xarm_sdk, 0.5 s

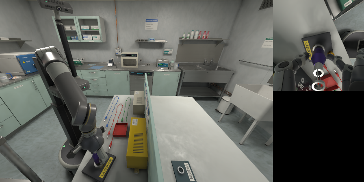R 710 -254 976, 0 0 -100, -99 12 0, 59, tips 0 -42 176, 30 123 158, 0 40 178, -30 123 159. Base. Camera 1028 -416 1506, -42 78 -46, 88 48 1
arm.set_servo_cartesian([709.6, -253.9, 975.6, -179.9, 0.1, -97.1])
arm.set_gripper_position(331)
arm.move_thumb(0.0, -42.4, 176.1)
arm.move_index(30.3, 123.3, 158.3)
arm.move_middle(0.0, 40.2, 178.2)
arm.move_ring(-30.3, 122.7, 158.9)
base.move(0.0, 0.0, 0.0)

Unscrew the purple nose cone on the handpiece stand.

arm.set_servo_cartesian([709.0, -254.5, 976.4, -179.9, 0.3, -97.0])
arm.set_gripper_position(129)
arm.move_thumb(0.0, -29.1, 176.0)
arm.move_index(30.3, 125.1, 156.5)
arm.move_middle(0.0, 26.1, 178.1)
arm.move_ring(-30.3, 125.1, 156.4)
